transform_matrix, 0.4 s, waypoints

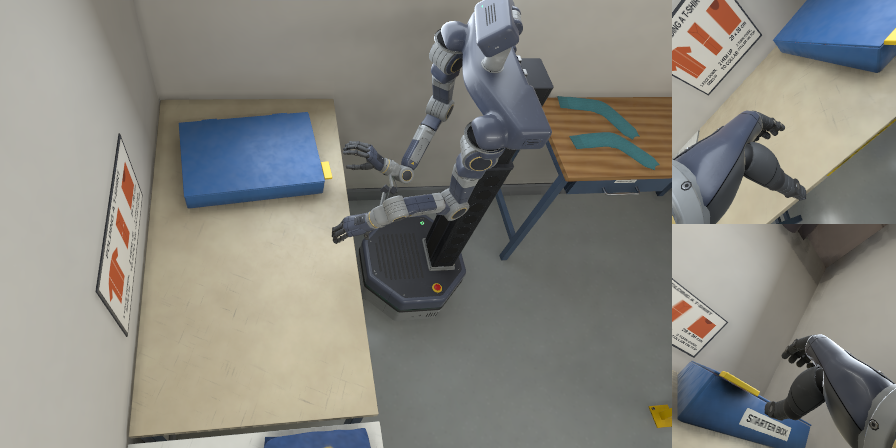R 400 -73 916, 96 -19 -22, 21 -4 98, 73, tips 15 3 124, 21 91 125, 4 91 125, -13 92 122, -27 91 108. L 431 270 927, 0 0 -100, -98 17 0, 93, tips 15 7 125, 21 -101 126, 4 -100 125, -13 -101 122, -27 -100 105. Base. Camera 734 1174 2462, -14 -52 -84, -99 11 10
right matrix: 0.193 0.212 0.958 0.400 0.981 -0.042 -0.189 -0.073 0.000 0.976 -0.216 0.916; gripper: 0.073; thumb: 0.015 0.003 0.124; index: 0.021 0.091 0.125; middle: 0.004 0.091 0.125; ring: -0.013 0.092 0.122; little: -0.027 0.091 0.108
left matrix: -0.173 -0.985 0.002 0.431 -0.985 0.173 0.003 0.270 -0.003 -0.002 -1.000 0.927; gripper: 0.093; thumb: 0.015 0.007 0.125; index: 0.021 -0.101 0.126; middle: 0.004 -0.100 0.125; ring: -0.013 -0.101 0.122; little: -0.027 -0.100 0.105
base: 0.000 0.000 0.000

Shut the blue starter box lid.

right matrix: 0.194 0.206 0.959 0.384 0.981 -0.046 -0.189 -0.075 0.005 0.978 -0.211 0.950; gripper: 0.092; thumb: 0.015 -0.006 0.124; index: 0.021 0.099 0.126; middle: 0.004 0.100 0.125; ring: -0.013 0.100 0.122; little: -0.027 0.098 0.105
left matrix: -0.173 -0.985 0.003 0.432 -0.985 0.173 0.003 0.269 -0.003 -0.002 -1.000 0.927; gripper: 0.096; thumb: 0.015 0.012 0.123; index: 0.021 -0.105 0.125; middle: 0.004 -0.105 0.125; ring: -0.012 -0.106 0.122; little: -0.028 -0.104 0.103
